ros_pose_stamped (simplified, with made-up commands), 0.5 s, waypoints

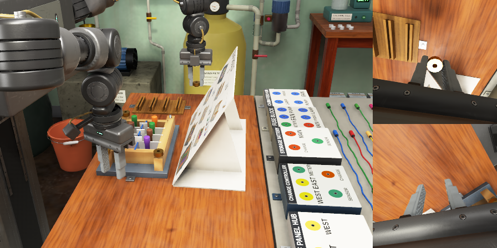R 396 -198 122, 0 0 -100, -94 33 0, 38. L 442 428 105, 1 1 -100, 99 11 1, 27. Base. Camera 761 -886 624, -24 86 -45, 97 26 -2
right_pose: {position: {x: 0.3964, y: -0.1984, z: 0.1221}, orientation: {x: -0.578, y: 0.816, z: 0.002, w: 0.001}}
right_gripper: {position: 0.0382}
left_pose: {position: {x: 0.4422, y: 0.4278, z: 0.1046}, orientation: {x: 0.668, y: 0.745, z: 0.004, w: 0.001}}
left_gripper: {position: 0.0272}
base: {forward: 0.0000, left: 0.0000, turn_left: 0.000}

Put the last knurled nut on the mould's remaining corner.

right_pose: {position: {x: 0.3966, y: -0.1984, z: 0.1220}, orientation: {x: -0.578, y: 0.816, z: 0.002, w: 0.002}}
left_pose: {position: {x: 0.4090, y: 0.3217, z: 0.1042}, orientation: {x: 0.443, y: 0.896, z: 0.000, w: 0.001}}
left_gripper: {position: 0.0228}
